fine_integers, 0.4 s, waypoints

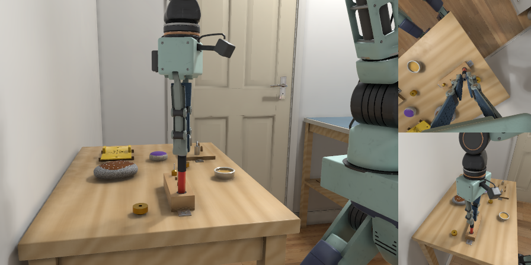R 502 -22 967, 0 1 -100, 52 86 1, 13. Base. Camera 679 531 1091, -35 -92 -18, -93 36 1
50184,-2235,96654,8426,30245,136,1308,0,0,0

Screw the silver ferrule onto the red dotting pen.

50122,-2287,96649,20888,23479,147,0,1,1,0
